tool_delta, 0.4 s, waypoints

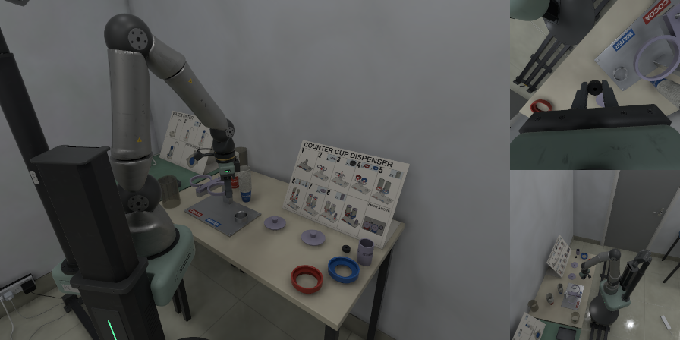R -117 507 882, 0 100 -1, -19 1 98, 26. Base. Camera 700, -2 44 90, 100 5 0

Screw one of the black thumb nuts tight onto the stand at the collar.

R564596491499500440474 B500500500
